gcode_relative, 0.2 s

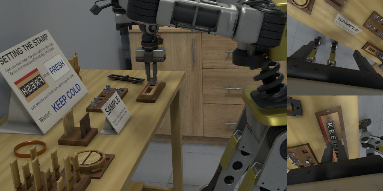R 306 -440 841, 0 0 -100, -96 29 0, 14. L 397 -74 1058, 0 0 -100, 0 -100 0, 110. Base. Camera 384 1370 1427, -2 -94 -34, -100 4 -6

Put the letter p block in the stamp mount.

T1 G91 G1 X1.0 Y0.7 Z-4.2 A0.0 B0.0 C0.0 S9.4
